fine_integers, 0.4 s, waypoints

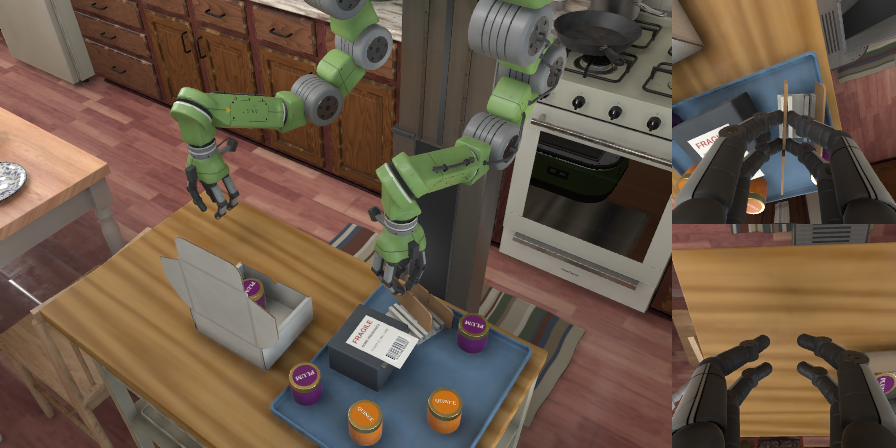R 426 -298 123, 0 0 -100, 0 100 0, 30, tips 18 -23 146, 18 23 146, -18 23 147, -18 -23 147. L 386 168 119, 0 0 -100, -93 36 0, 0, tips 18 7 146, 18 -6 146, -18 -6 146, -18 7 146. Base. Camera 1086 593 1004, -58 -47 -67, -60 80 -4
42587,-29813,12324,28,-31414,32,2959,1842,-2277,14618,1842,2281,14644,-1842,2308,14680,-1842,-2252,14668,38579,16822,11932,-17802,25864,-69,0,1817,743,14596,1842,-603,14631,-1842,-638,14631,-1842,708,14609,0,0,0

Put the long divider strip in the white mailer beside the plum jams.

42562,-29820,12339,39,-31405,40,3028,1842,-2297,14595,1842,2344,14632,-1842,2349,14636,-1842,-2271,14630,41087,13988,14619,-12168,28960,8,0,1817,-481,13979,1842,1195,13633,-1842,1194,13681,-1842,-1199,13646,11,0,-1
